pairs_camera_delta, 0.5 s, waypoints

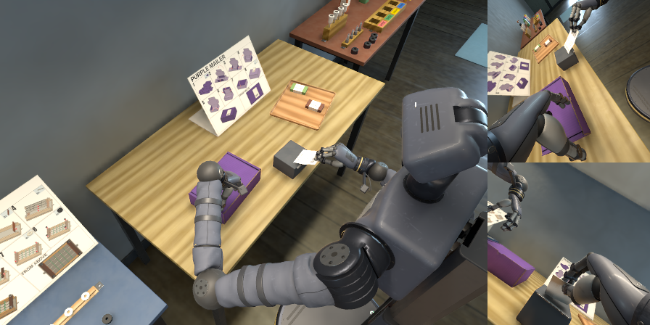R 291 -15 1322, -77 7 63, -49 -70 -52, 0, tips 15 42 123, 23 53 125, 7 53 125, -10 41 57, -21 40 52. L -48 122 1168, -8 73 67, -50 55 -67, 90, tips 15 6 124, 23 -99 126, 6 -99 125, -10 -40 66, -21 -39 60. Base. Camera 1161, 0 -63 -78

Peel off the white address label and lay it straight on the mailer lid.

R: position x=+14 y=-18 z=-43 rotation rx=+0.1 ry=-0.1 rz=+0.1 thumb thumb_x=+1 thumb_y=+11 thumb_z=-5 index index_x=-2 index_y=-7 index_z=-3 middle middle_x=-1 middle_y=-6 middle_z=-4 ring ring_x=-1 ring_y=+3 ring_z=-2 little little_x=+0 little_y=+2 little_z=-2 | L: position x=+0 y=+0 z=+0 grip=-1 thumb thumb_x=+0 thumb_y=+0 thumb_z=+1 index index_x=+0 index_y=+0 index_z=+0 middle middle_x=+0 middle_y=+0 middle_z=+0 ring ring_x=+0 ring_y=-1 ring_z=+0 little little_x=+0 little_y=+0 little_z=+0 | base forward=+0 left=+0 turn_left=+0.0
